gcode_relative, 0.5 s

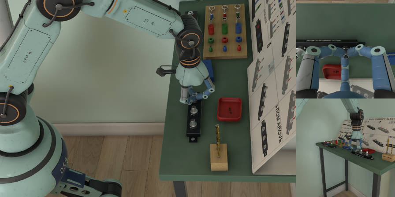R 481 118 26, 1 1 -100, 53 85 1, 7, tips 0 -11 131, 10 6 131, -11 4 131. Camera 552 -797 958, -16 70 -70, 99 8 -15

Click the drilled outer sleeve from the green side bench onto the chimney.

G91 G1 X-0.2 Y0.0 Z5.9 A0.0 B0.0 C0.0 S15.1
M100 (thumb) 0.0 -6.9 2.3
M100 (index) 5.4 3.7 2.4
M100 (middle) -6.0 2.9 2.4
